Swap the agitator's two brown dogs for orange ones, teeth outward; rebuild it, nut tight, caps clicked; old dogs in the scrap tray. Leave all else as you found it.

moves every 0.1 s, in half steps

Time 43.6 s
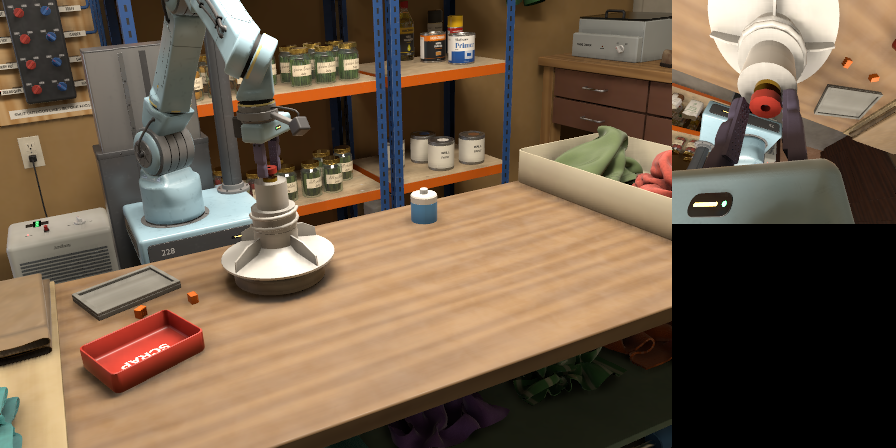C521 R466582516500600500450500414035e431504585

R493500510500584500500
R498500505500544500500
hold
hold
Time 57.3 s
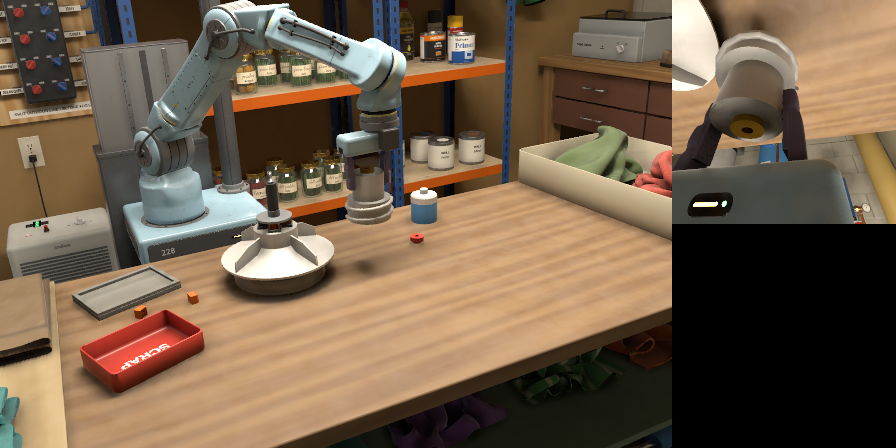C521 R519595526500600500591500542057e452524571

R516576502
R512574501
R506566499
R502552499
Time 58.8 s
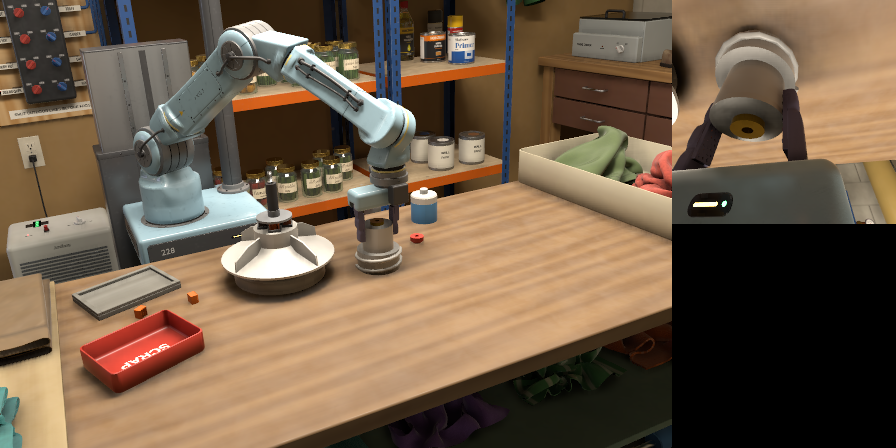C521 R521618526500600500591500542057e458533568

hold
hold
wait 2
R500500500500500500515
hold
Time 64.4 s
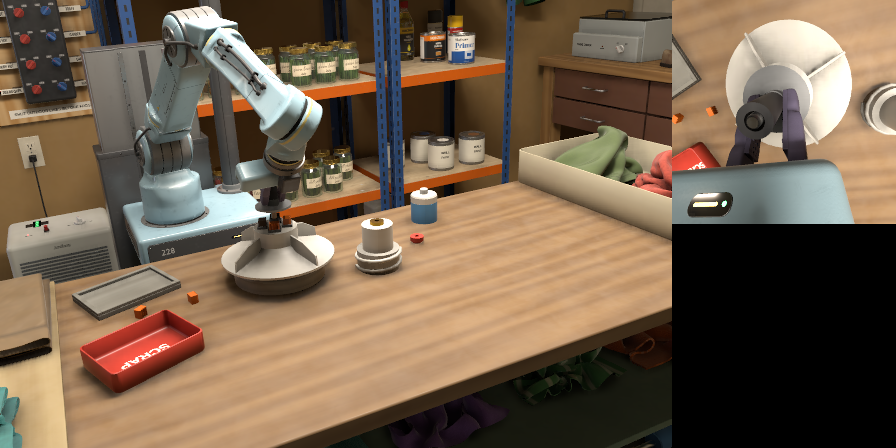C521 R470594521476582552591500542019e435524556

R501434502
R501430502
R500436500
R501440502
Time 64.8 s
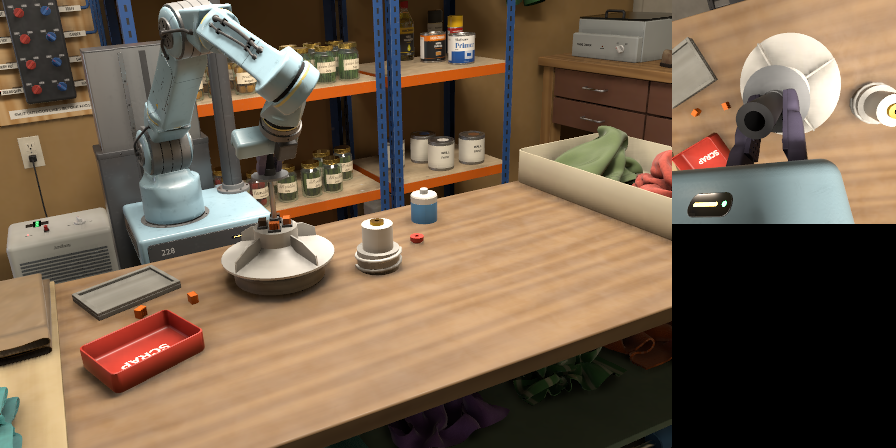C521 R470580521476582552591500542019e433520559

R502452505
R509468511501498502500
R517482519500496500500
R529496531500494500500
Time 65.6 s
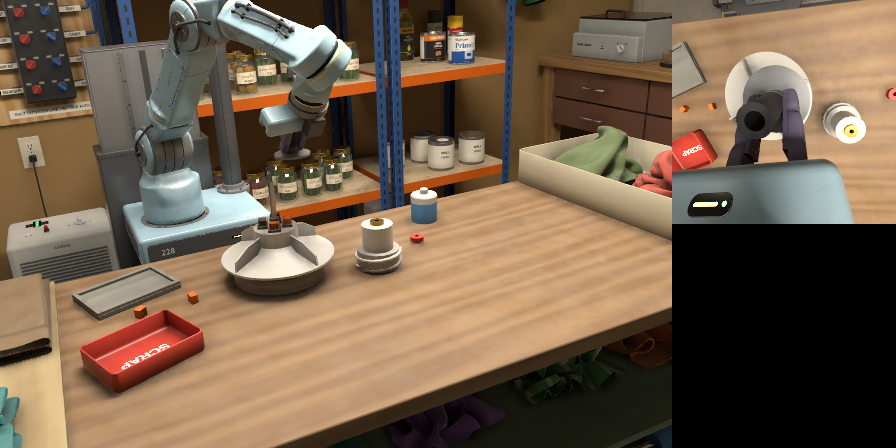C521 R481576534469582548584500554019e438518566

R543542549500478500500
R542544547500478500500
R543546549500478500500
R543548549500476500500
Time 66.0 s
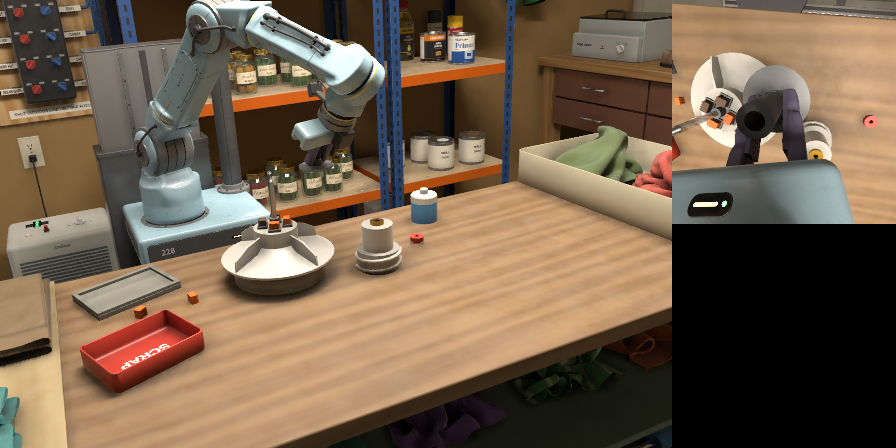C521 R490586545461582542574500568019e446520569

R542552547500476500500
R541552543500476500500
R538552542500478500500
R538556542499478498500
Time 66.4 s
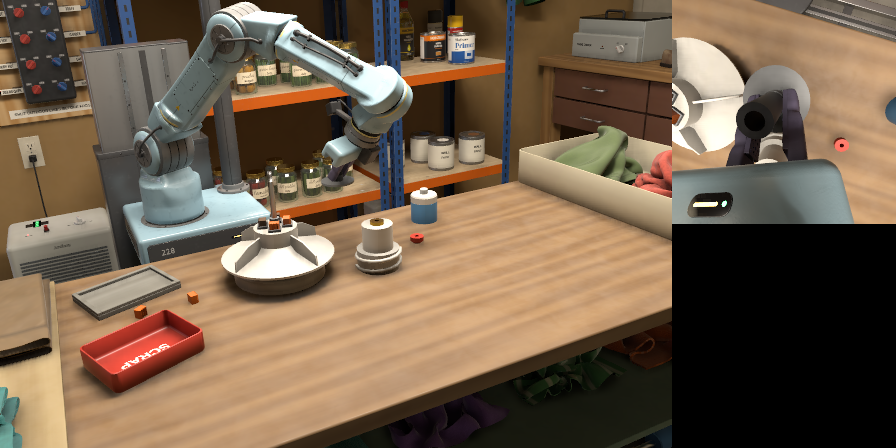C521 R499597555454582535560500580019e454525572

R538558542499476498500
R535558539498476501500
R533560536498478501500
R532564534500480500500
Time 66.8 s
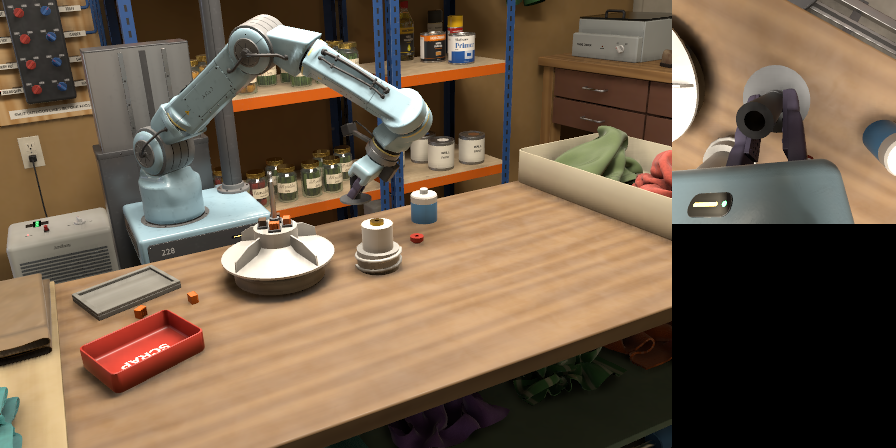C521 R507611564449582525545500589019e463533575

R527566527500482500500
R518564521500486500500
R512560512499492498500
R506546504
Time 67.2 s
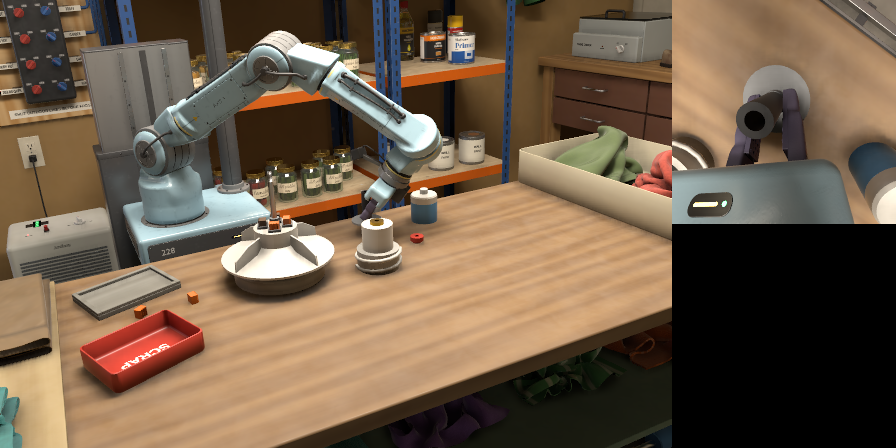C521 R511625569446582520535500594019e470541577

R501534502
R500522500500500500500
R500512500
R500506500
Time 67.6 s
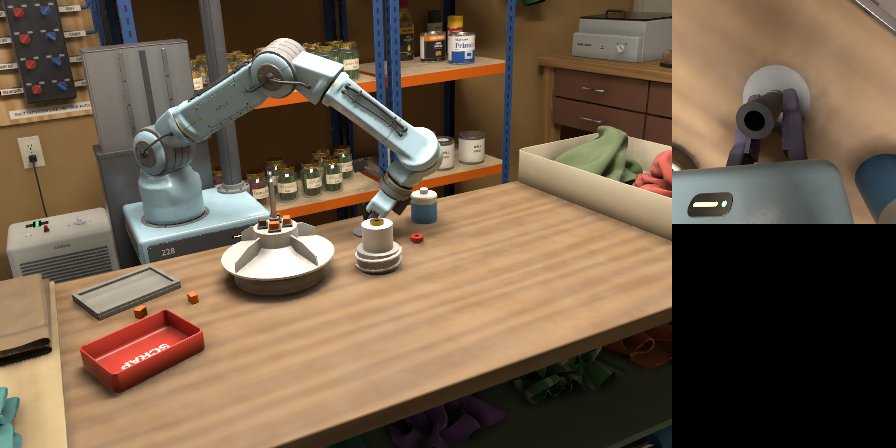C521 R512630569446582520535500594019e472544576

hold
hold
R500500500
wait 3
R500500500500500500518
hold
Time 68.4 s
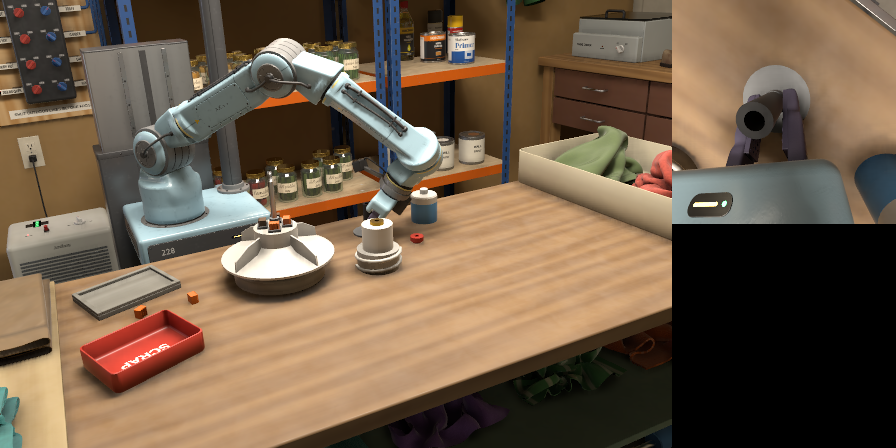C521 R512630569446582520535500594022e472544576

hold
hold
hold
R502494505
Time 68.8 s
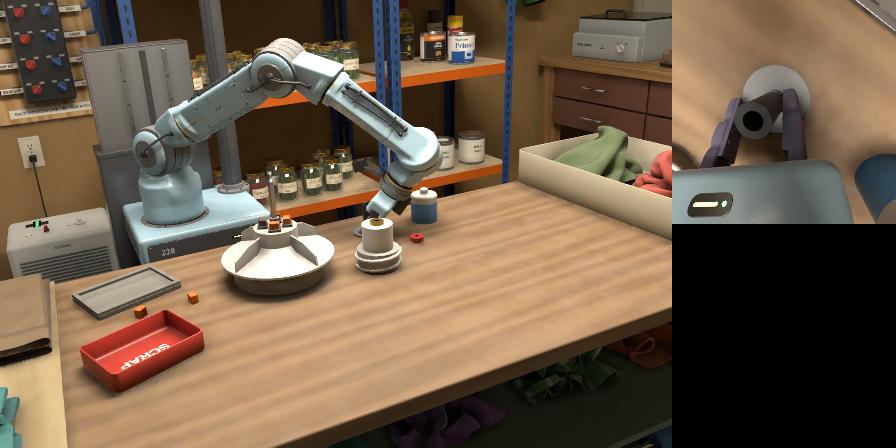C521 R512630569446582520535500594038e472544576

R503484512
R502462510
R499442503
R497422497
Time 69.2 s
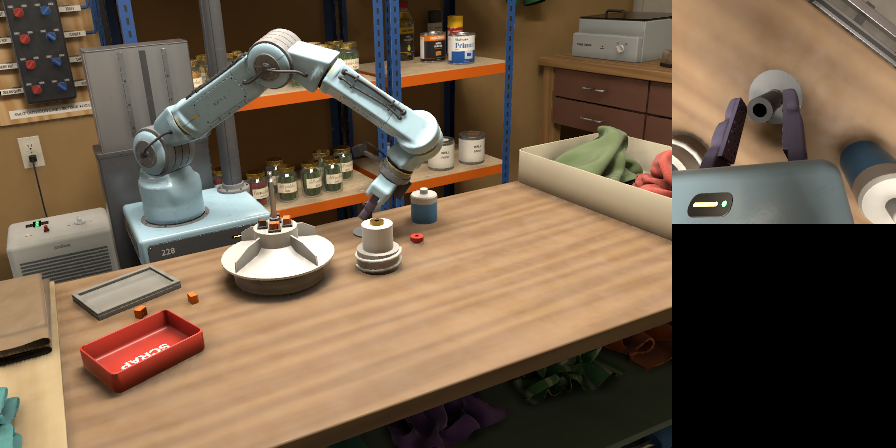C521 R512620571446582520535500594038e470539578

R492414492
R477410473498500496500
R458416453499500492500
R442418438497500488500
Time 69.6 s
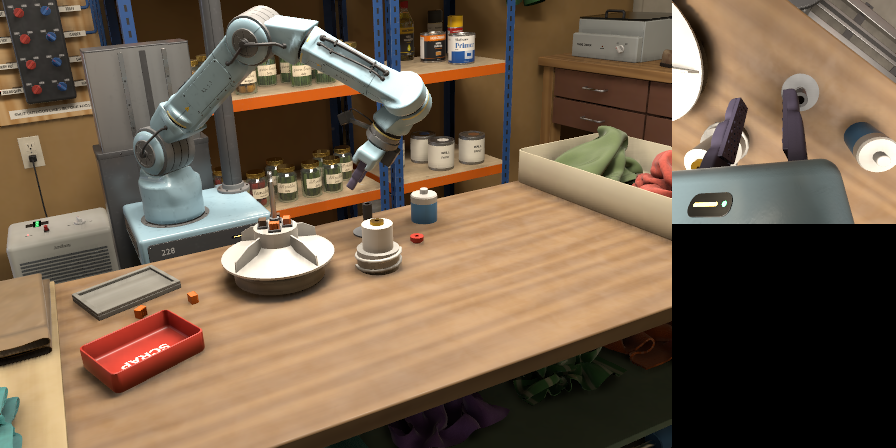C521 R505601563450585519535500594038e461527579

R437428431495500489500
R433430427495500489500
R433436427495500489500
R431438423495500489500
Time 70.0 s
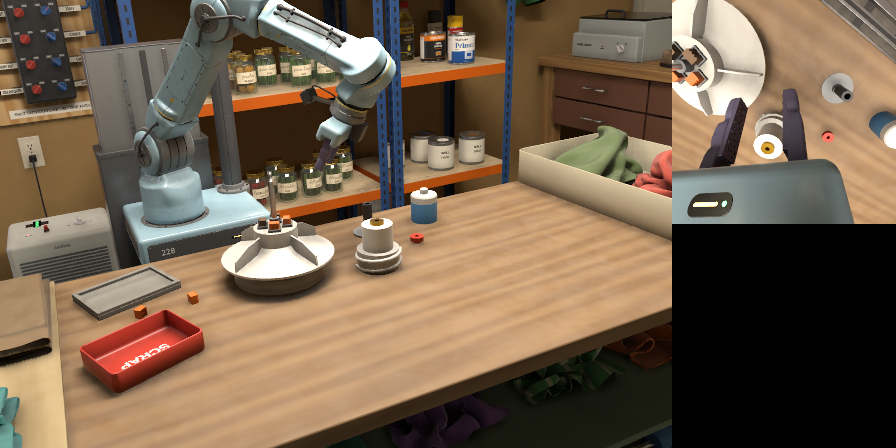C521 R491586547458589516535500594038e446515577

R429444422495500489500
R427450418495498489500
R427454418495500489500
R436474428496500491500
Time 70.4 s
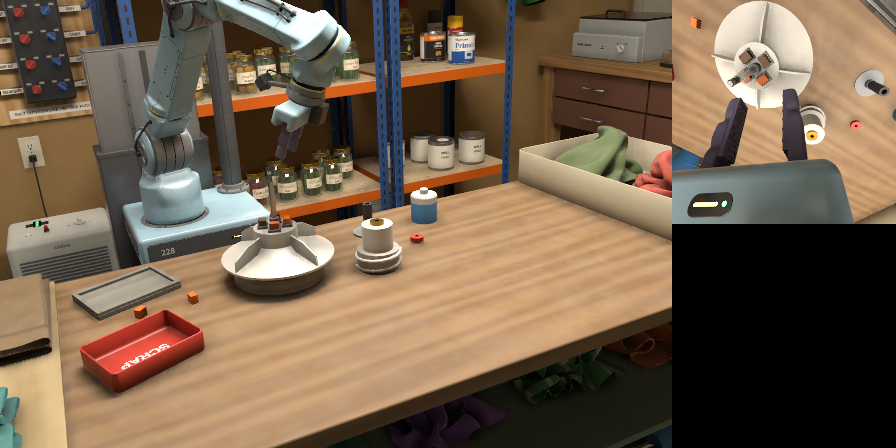C521 R475575529466593513535500594038e433509575

R442492438498500495500
R463508461498500496500
R483518481
R495514493
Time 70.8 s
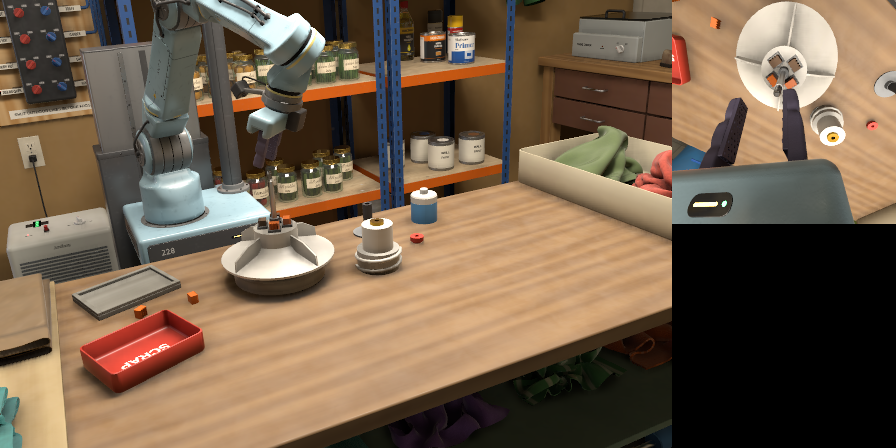C521 R468577522468594512535500594038e428508573

hold
hold
R501500502
R500498500500500500490
R500488500500496500500
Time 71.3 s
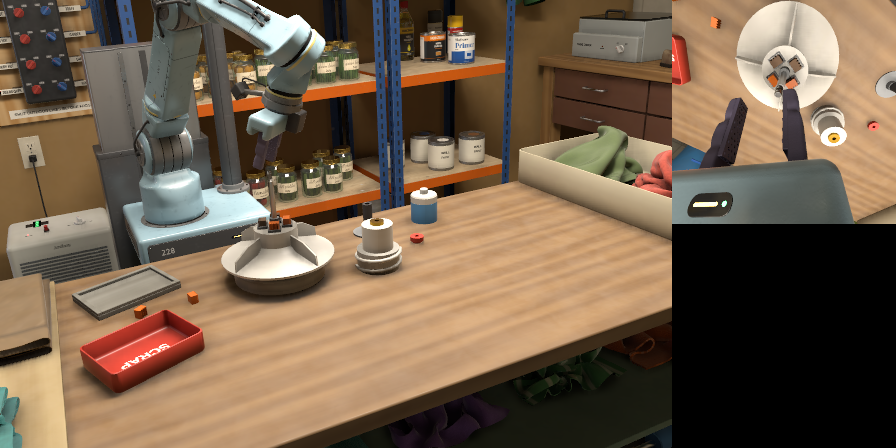C521 R468577521468594512534500594036e428509572

R500474500500490500500
R498456501500472500500
R496442502500452500500
R493436510500434500500
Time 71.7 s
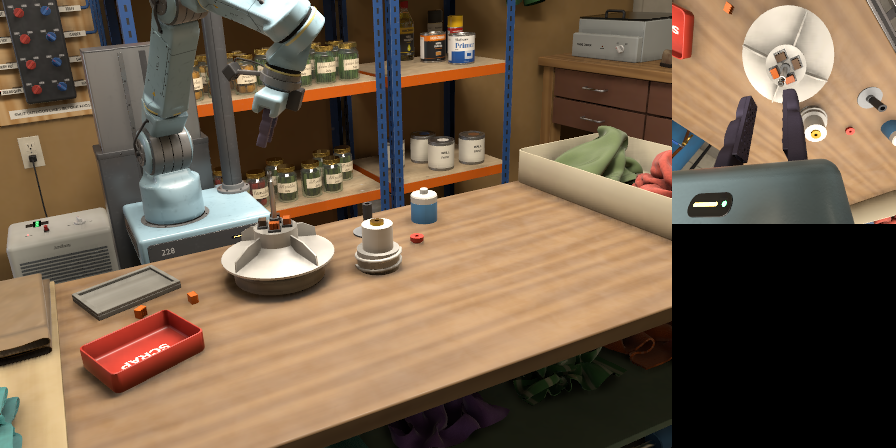C521 R467566522466594503508500600028e426506576

R491438519500424500500
R484464529498428501500
R480496535498430501500
R482534534500422500500
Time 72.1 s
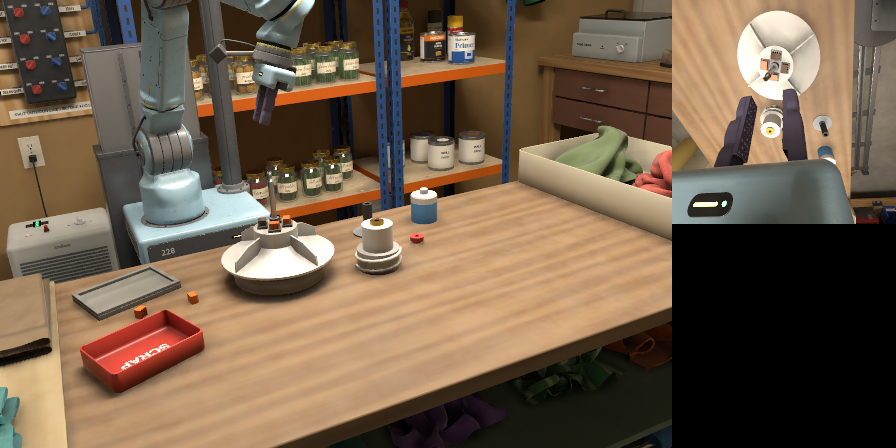C521 R464561528470594484453500588028e419499587

R484564524500410500500
R492584506500402500500
R500586489500402500500
R505582476498406501500
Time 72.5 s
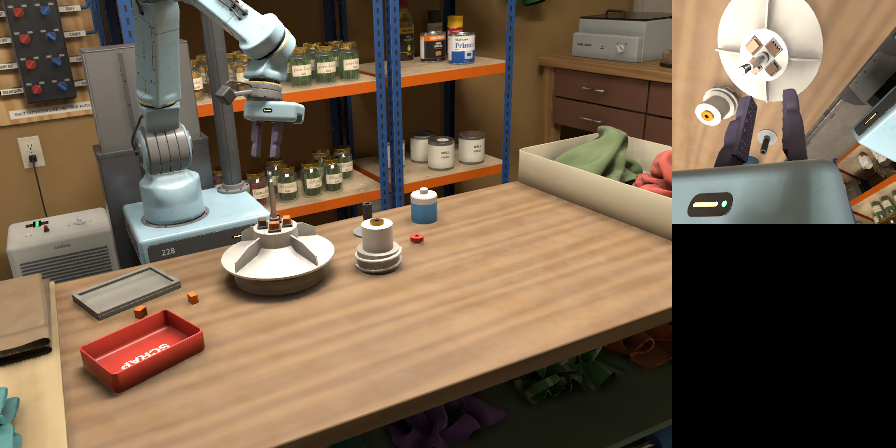C521 R463579529488594468406499533028e412495592

R509578472499414498500
R509572476499440498500
R505568482500466500500e502516455
R505552491500486500500
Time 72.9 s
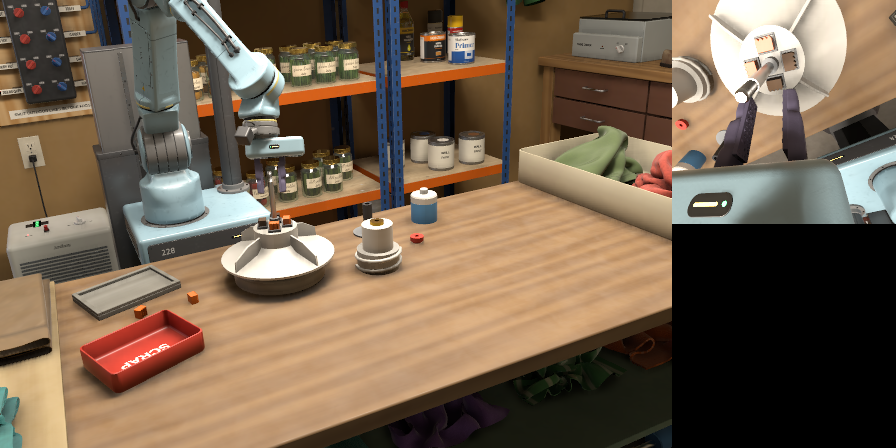C521 R464595525501594466400499494028e411498584

R500536496
R500516500499500498500
hold
hold
R500500500
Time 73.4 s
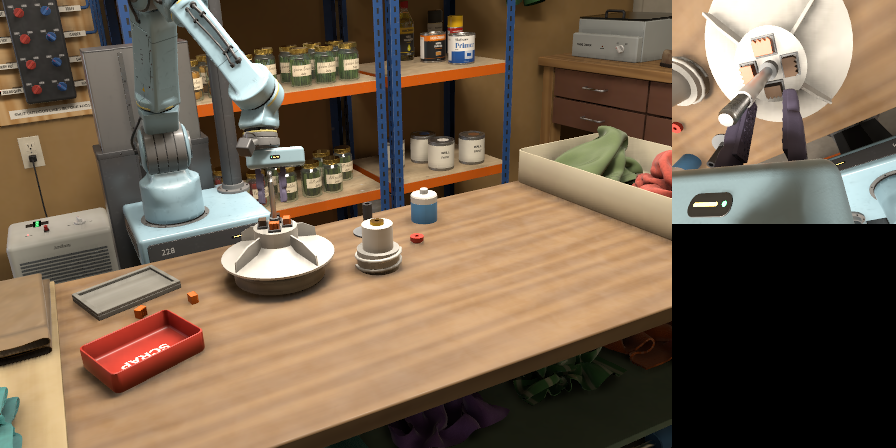C521 R464598524502594466400500494028e412499582

R500502500
R500512500
R501522502
R503528501
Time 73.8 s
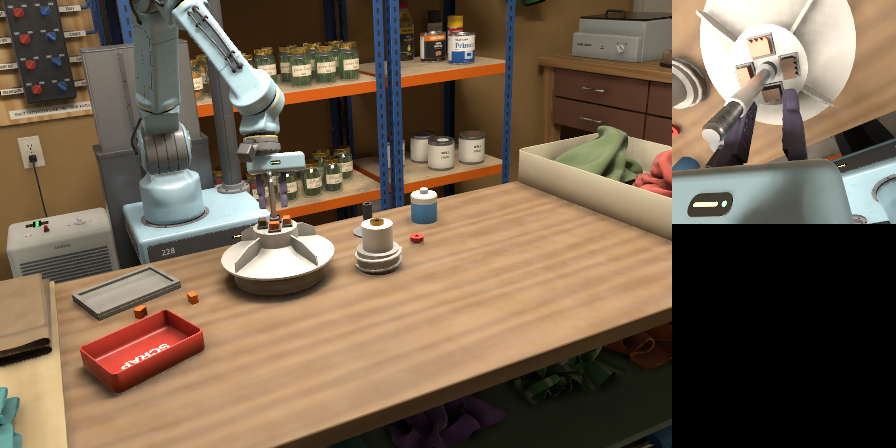C521 R464601525502594466400500494028e413500581

R504528500
R504520500
R504510500
R504504500
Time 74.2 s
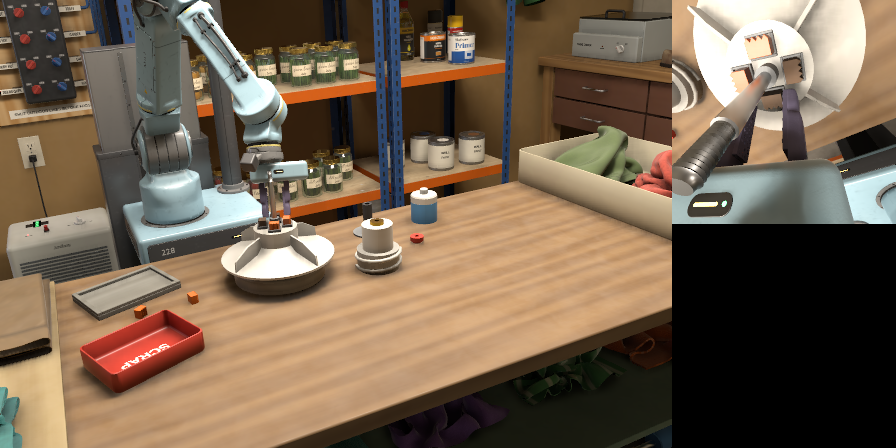C521 R465605525502594466400500494028e415501578

hold
hold
hold
R500500500500500500481
hold
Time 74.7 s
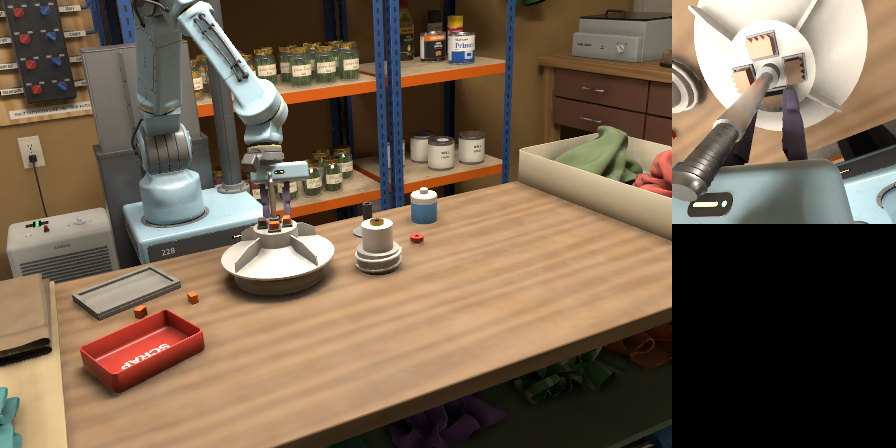C521 R466605525502594466400500494023e416501578

hold
hold
hold
hold
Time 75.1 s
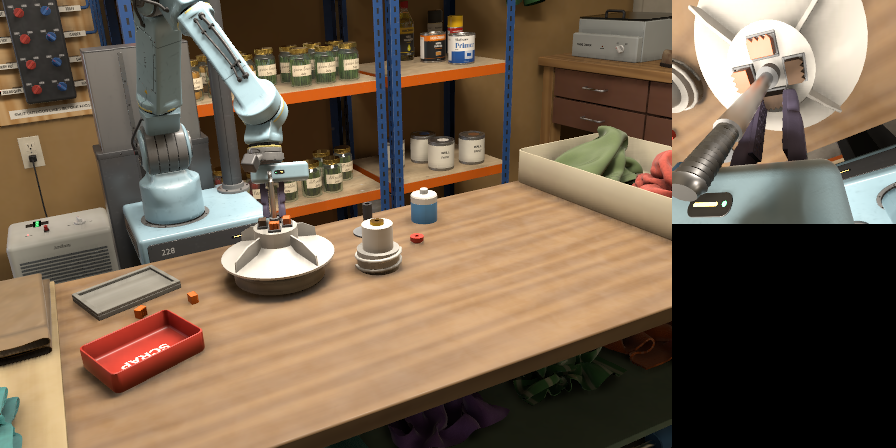C521 R466605525502594466400500494017e416501578

R500492500
R500480500
R500462500
R500444500
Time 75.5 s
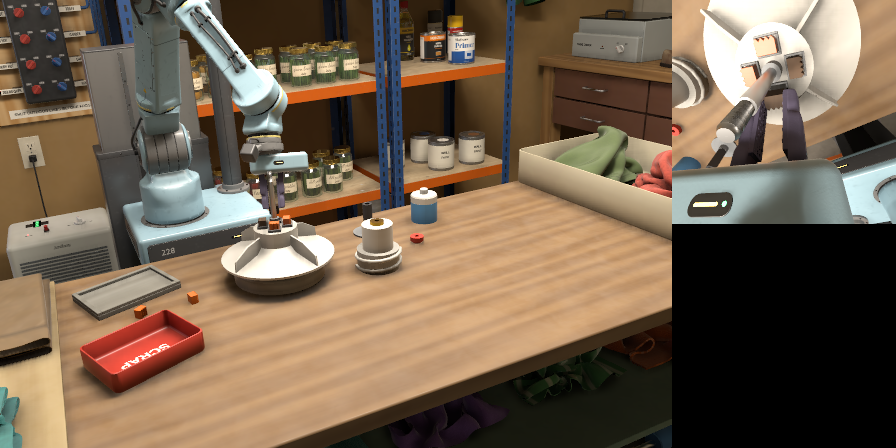C521 R466599525502594466400500494017e414500580

R497422503500504500500
R495404509500514500500
R487404506500522500500
R475422493501528502500
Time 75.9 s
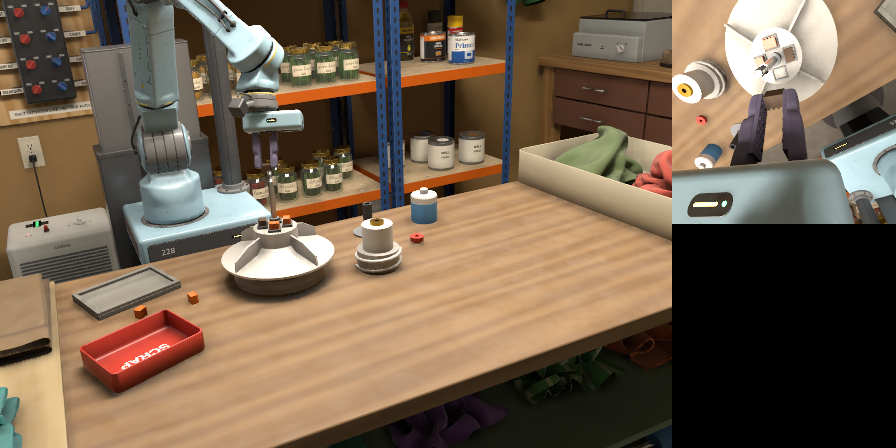C521 R464579525498594466400500506017e409495590

R460458469503534501500
R448492442500540500500
R443524420500544500500
R439544406500550500500
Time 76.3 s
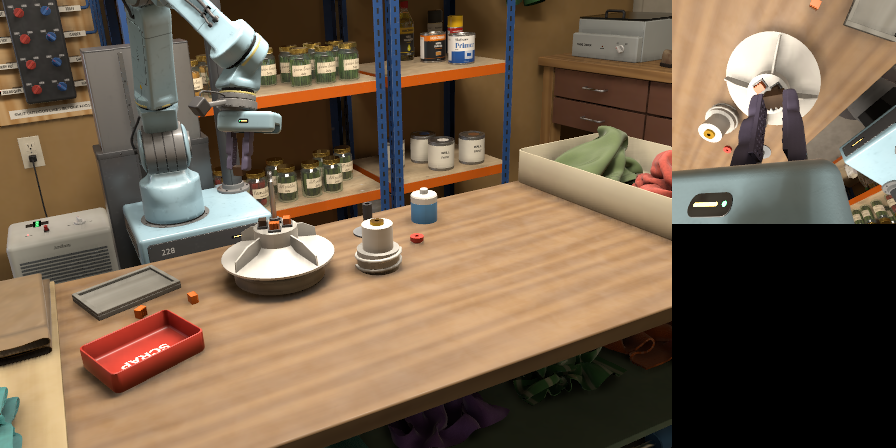C521 R452579511488594469407500537017e408497586

R440558402500552500500
R444564402498554501500
R447568403498554501500
R450572406500554500500
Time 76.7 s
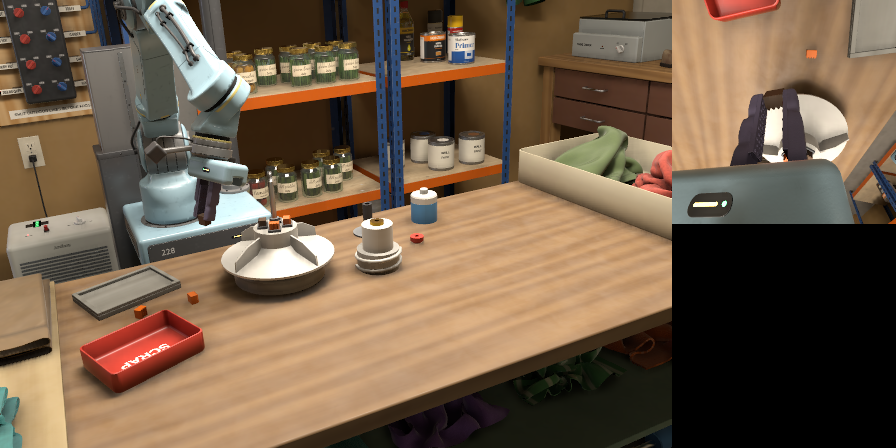C521 R440594490476594476430500571017e412507567

R451574408500554500500
R453576407498554501500
R457576412498552501500
R460580415498550501500
